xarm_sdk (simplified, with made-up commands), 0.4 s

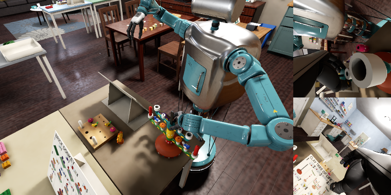R 398 -254 1255, 21 16 -96, 79 55 26, 62, tips 15 8 124, 21 85 125, 4 85 125. L 357 207 948, 43 -34 -83, 62 79 0, 34, tips 15 -22 124, 22 -71 125, 3 -71 125. Base. Camera 637 676 1628, -22 -71 -67, -94 33 -3
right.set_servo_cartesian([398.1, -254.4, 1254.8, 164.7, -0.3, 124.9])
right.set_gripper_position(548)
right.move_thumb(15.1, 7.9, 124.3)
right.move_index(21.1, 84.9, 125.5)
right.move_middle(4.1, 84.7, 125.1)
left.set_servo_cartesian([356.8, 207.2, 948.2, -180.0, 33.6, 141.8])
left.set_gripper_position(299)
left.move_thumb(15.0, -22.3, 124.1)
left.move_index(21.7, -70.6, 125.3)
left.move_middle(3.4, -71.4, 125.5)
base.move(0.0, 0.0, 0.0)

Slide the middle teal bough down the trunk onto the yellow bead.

right.set_servo_cartesian([397.9, -254.2, 1255.2, 164.6, -0.3, 124.9])
right.set_gripper_position(550)
right.move_thumb(15.0, 7.4, 124.3)
right.move_index(21.2, 84.6, 125.3)
right.move_middle(4.1, 85.1, 125.1)
left.set_servo_cartesian([356.9, 206.9, 931.3, -180.2, 33.2, 141.7])
left.set_gripper_position(167)
left.move_thumb(16.9, -53.5, 114.0)
left.move_index(19.9, -50.2, 118.9)
left.move_middle(4.6, -59.8, 121.9)
base.move(-0.1, 0.0, 0.0)
